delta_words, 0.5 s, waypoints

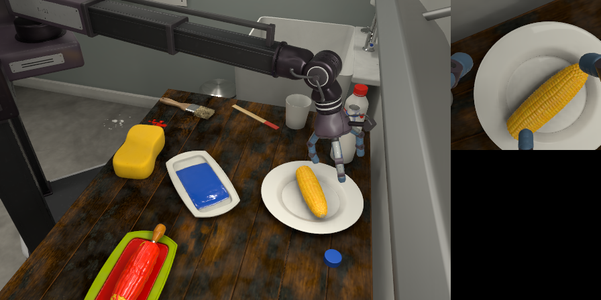R 287 605 699, 29 94 -16, -89 21 -40, 111, tips 0 -64 147, 55 32 146, -55 32 147. Camera 741, 0 63 78, 100 -1 0

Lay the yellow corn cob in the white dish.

R left 63 down 14 away 2 tipaway 12 cw 16 tipleft 15 open 1t500499500i500500501m500500500
